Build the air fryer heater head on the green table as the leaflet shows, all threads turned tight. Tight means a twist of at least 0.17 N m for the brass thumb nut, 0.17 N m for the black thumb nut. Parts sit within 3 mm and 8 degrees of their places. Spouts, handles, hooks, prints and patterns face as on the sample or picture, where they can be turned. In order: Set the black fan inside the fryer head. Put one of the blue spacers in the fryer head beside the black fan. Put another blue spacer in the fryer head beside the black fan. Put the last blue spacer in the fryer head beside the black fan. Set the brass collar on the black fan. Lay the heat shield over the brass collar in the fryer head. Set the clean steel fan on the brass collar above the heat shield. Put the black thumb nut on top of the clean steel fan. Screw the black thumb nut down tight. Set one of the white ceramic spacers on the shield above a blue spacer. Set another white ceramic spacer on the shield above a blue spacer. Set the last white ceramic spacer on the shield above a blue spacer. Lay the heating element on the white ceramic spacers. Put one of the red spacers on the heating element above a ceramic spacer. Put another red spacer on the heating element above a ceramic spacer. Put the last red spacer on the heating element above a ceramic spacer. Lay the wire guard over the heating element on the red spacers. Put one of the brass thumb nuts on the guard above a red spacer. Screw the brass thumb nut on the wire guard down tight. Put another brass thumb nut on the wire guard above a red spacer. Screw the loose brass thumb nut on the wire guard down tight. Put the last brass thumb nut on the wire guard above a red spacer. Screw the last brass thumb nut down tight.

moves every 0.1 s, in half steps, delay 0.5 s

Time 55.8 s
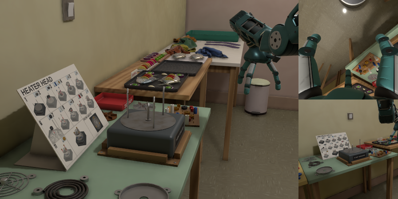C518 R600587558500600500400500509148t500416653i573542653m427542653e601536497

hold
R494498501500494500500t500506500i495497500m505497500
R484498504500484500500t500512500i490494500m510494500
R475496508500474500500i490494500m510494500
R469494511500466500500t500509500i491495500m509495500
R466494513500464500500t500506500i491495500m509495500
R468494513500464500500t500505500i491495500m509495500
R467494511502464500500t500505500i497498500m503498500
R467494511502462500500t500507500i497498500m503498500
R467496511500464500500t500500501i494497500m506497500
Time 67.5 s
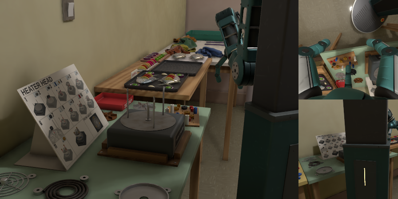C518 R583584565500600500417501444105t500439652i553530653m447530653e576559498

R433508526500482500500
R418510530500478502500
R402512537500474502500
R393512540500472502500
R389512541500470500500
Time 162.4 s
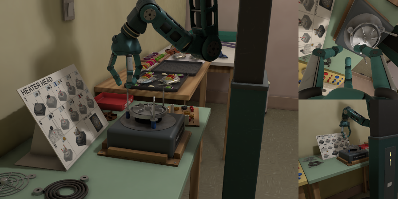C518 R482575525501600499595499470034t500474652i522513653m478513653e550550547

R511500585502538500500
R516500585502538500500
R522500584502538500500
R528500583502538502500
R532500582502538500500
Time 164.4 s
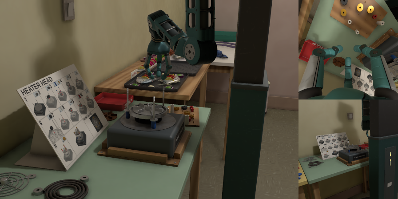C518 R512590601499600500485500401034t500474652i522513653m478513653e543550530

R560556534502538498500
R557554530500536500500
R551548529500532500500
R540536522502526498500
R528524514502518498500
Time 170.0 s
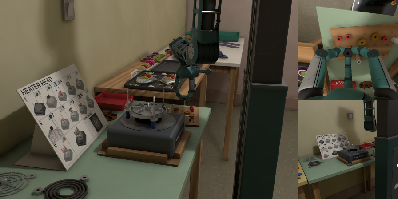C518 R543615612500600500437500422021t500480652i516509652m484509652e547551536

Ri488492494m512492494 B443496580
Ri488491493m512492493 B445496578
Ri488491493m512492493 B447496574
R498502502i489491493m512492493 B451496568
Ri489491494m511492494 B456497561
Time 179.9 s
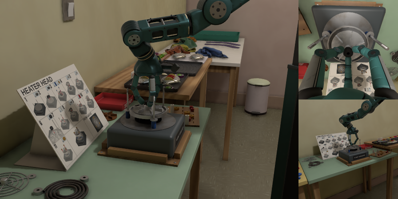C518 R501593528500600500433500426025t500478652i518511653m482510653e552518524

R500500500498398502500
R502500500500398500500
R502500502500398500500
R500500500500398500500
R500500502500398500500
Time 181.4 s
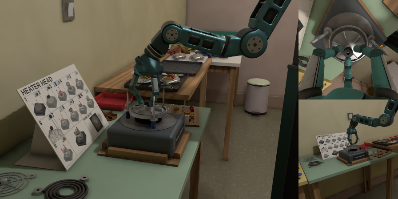C518 R501593528500600500600500490033t500475653i521512652m478512652e584544531

R500500500500508500500t500501499i496498500m504498500
R502500500500516500500t500500499i496498500m499500500
R502500500500550498500t500504498i497498498m504498498
R502502500500586498500t500509497i493496496m508495496
R500500498502606500500t500512496i491495495m512493494
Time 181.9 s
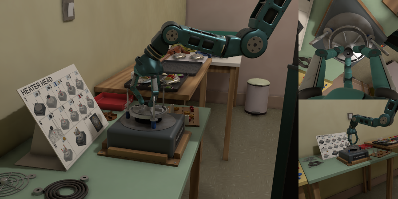C518 R501593528500600500599500488026t500479653i519511652m481511652e584544531

R500500498502610500500i490494495m513492494
R500500498500610500500m512493494
R500500500500608500500
R500500500500608500500
R500498500500610500500
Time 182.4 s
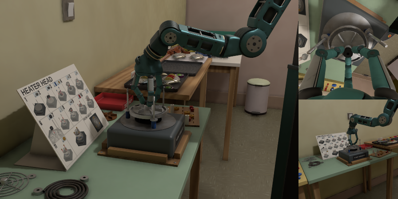C518 R501593528501600499589499454023t500480652i516509652m482510652e581542529

R500498498500610498500
R500500498500608498500
R500500500500608500500
R500498500500602500500
R500498500500564498500
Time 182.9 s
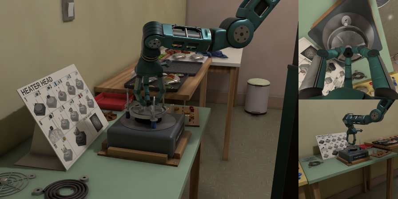C518 R501593528500600499510499400021t500481652i516509652m483510652e568533523

R500498500500524498500
Ri489493494
hold
hold
R500498500500500500500
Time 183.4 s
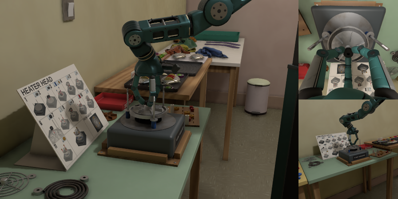C518 R501593528500600500423500436021t500481652i516509652m483510652e550516525

Rt500505498i494496497m506496497
R500500500500496500500t500499500i499500500m500500501
R500500500500488500500i501500500m499501500
R500500500500480500500t500498500i501501500m499501500
R500502500500456502500i502501499m498501499
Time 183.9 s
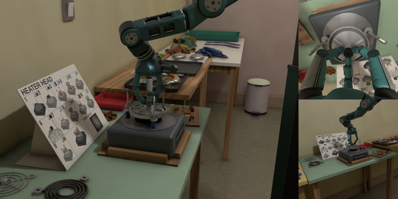C518 R501593528500600500417500445021t500481652i516509652m483510652e547512525

R500502500500424502500t500498500i502501500m498501500
R502500500500402500500t500496500i504502500m497502500
R502500500500394500500
R502500500500394500500
R502500500500394500500
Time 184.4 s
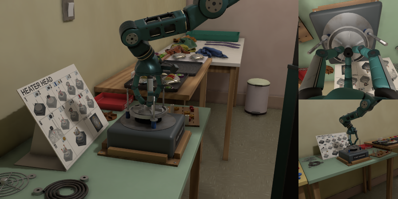C518 R501593528501600500421500438025t500479653i518510652m481511652e548513525

R502500500500394502500
R502500502500394502500
R502500502500394500500
R500500500500394500500
R500500500500394500500
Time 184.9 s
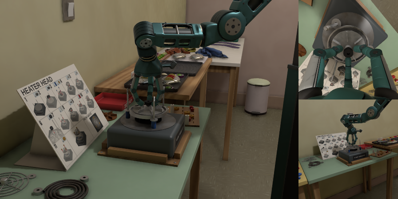C518 R501593528500600499493499400033t500475653i522512652m479512652e564530523

R500500502500392502500
R498500502500416502500
R498500502500458502500
hold
hold
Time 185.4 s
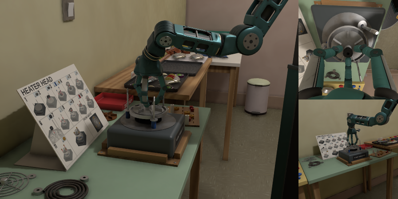C518 R501593528501600500578499438034t500475653i522513652m478513652e579541527

R502500500t500504499i498499500m502499500
R502500500500504498500t500506499i496498500m504498500
R502500500500506498500t500506500
R500500500500508500500t500505500i496498500m504498500
R500500500500508500500t500499500i496498500m504498500
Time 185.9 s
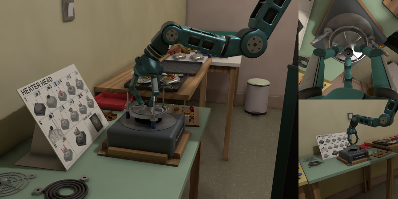C518 R501593528500600500600500491034t500475653i522513652m478513652e584543531

R502502500500516500500i496498500m501500500
R502502500500550500500t500501500i499500500
R502502500500586500500t500506498i496497497m505497497
R500500500500604500500t500510497i492495496m510494496
R500500500502608498500t500512495i488493494m513492493
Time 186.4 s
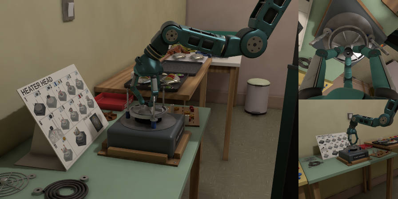C518 R501593528500600500599500487025t500480653i518511652m481511652e584543531

R500500498502608498500
R500500500502608500500
R500500500500608500500m512493494
R500500500500608500500
R500498500500608500500
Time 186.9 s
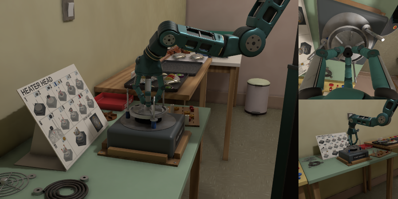C518 R501593528500600499578499438022t500480653i516509652m482510652e580541527

R500498500500608500500
R500500500500608500500
R500498500500600498500
R502498500502564498500
R502498500502526500500
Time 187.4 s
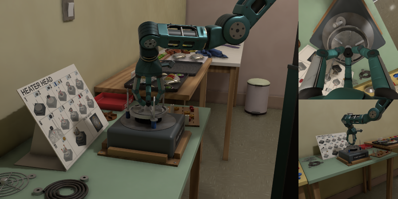C518 R501594528500600499491499400021t500481652i516509652m483510652e564530523

R500498500500504500500t500509496i490495495m510495496
Rt500507497i492496496m508496497
Ri492496496m508496497
Rt500506498i494497497m507497497
R500500500500498500500t500502499i498499499m502499499
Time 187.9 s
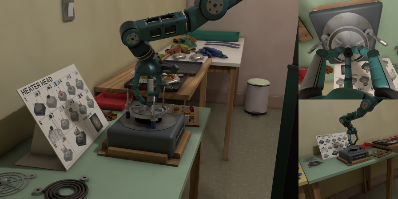C518 R501594528500600500419500442021t500481652i516509652m483510652e548513525

R500500500500494500500t500499500i501500500m499500500
R500500500500484500500t500499500
R500500500500470500500t500498500i501501500m498501500
R500502500500440500500t500498500i502501500m498501500
R500502500500412500500t500496500i504502500m496502500
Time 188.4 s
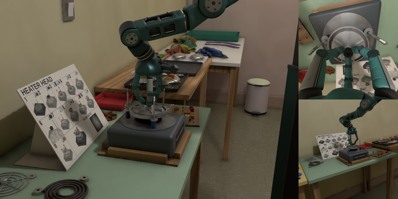C518 R501593528501600500418500443022t500481652i516509652m483510652e547512525

R502500500500398500500m497501500
R504500499500394500500
R504500499500394502500
R502500500500394500500
R500500500500394500500
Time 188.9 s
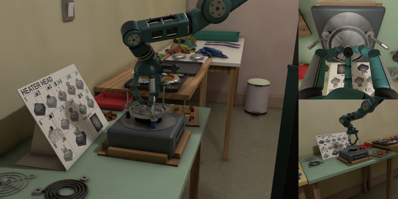C518 R501593528501600500434500425027t500478653i518511652m481511652e552518524

R500500500498394500500
R502500502498396500500
R500500502500396502500
R500500502500394502500
R500500502500400502500
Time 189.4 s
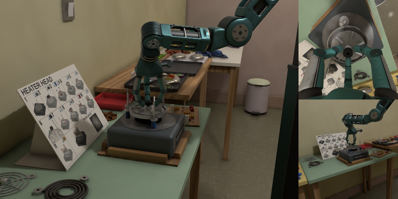C518 R501594528501600500523500403033t500475653i522512652m478512653e569535524

R498500502500438502500
R498500500500476500500
hold
hold
R502500500500504500500t500504500i498499500m503499500
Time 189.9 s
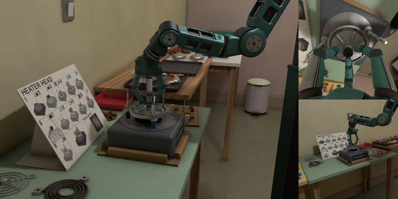C518 R501594528501600500593499463033t500475653i522512652m478513653e582543529

Rt500506500i496497500m504497500
R502500502500506500500t500506500
R500500500500506500500t500506500i496497500m505497500
R500500500500508500500t500501499i495497500m505497500
R502500500500516500500m500500499
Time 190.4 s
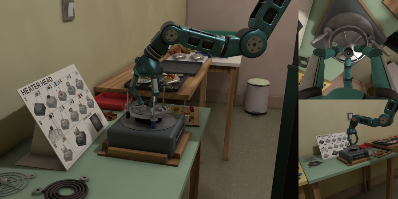C518 R501594528500600500600500491033t500475653i522512652m478513653e584543531

R502502500500550500500t500506497i496497497m505497497
R502502500500586498500t500511496i492495495m509495495
R500500500500604498500t500513495i490494494m512493494
R500500500502608500500i489493494m513492493
R500500498502608500500
